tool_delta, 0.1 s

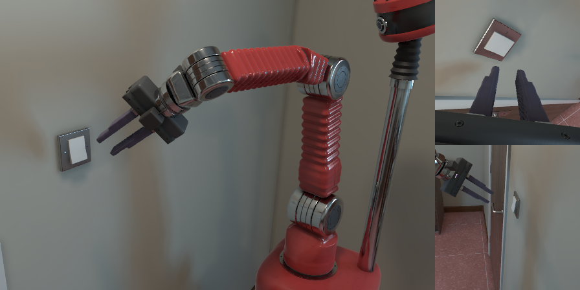R -215 272 791, -74 61 28, 66 74 13, 28. Camera 1555, 2 32 95, 100 -5 0

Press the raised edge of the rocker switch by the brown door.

R492510468499500500540
